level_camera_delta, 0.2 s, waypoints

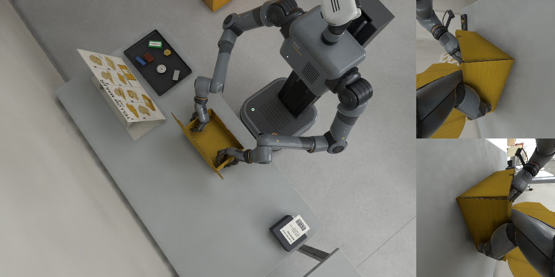R -72 1480 406, -61 69 -39, 59 6 -81, 14, tips 16 32 123, 25 63 124, 6 62 124, -14 60 121. L 80 1477 214, -54 66 -52, 66 -6 -75, 14, tips 15 -37 122, 24 -56 125, 6 -78 123, -14 -66 121. Base. Camera 1511, 0 97 22, 100 0 0

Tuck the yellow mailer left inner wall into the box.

R499513500499499502501t501501500i500502501m500501501r500501500 L500506499499501499486t507466482i498524488m500499500r500500500 B500500500
